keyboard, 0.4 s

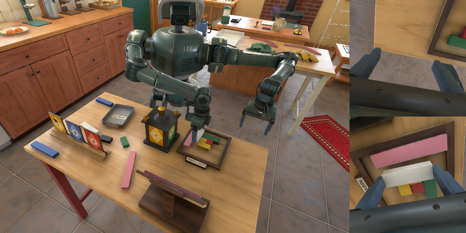R 135 646 648, 1 100 -1, 48 1 88, 88. L 367 571 611, 0 100 0, -89 0 45, 96. Base. Camera 1510, 2 64 76, 100 -3 0

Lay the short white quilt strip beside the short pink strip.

R> d3 f8 w7 q2 x10
